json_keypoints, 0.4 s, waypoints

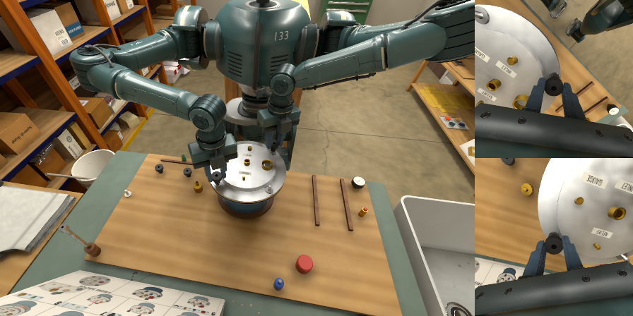R 412 -72 195, -1 0 -100, -49 87 0, 28. L 265 79 200, 0 0 -100, -50 87 0, 29. Base. Camera 774 51 676, -67 -12 -74, -16 99 -1
{"right": {"points": [413.1, -71.6, 315.5, 424.2, -92.7, 195.4, 400.7, -50.4, 195.5]}, "left": {"points": [264.3, 79.4, 320.3, 252.5, 100.5, 200.2, 276.8, 58.0, 200.4]}, "base": [0.0, 0.0, 0.000]}

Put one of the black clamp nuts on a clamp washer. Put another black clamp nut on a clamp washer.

{"right": {"points": [413.3, -71.8, 313.6, 423.5, -91.2, 193.5, 401.9, -52.3, 193.7]}, "left": {"points": [264.2, 79.2, 314.0, 253.6, 98.3, 193.9, 275.6, 59.8, 194.0]}}
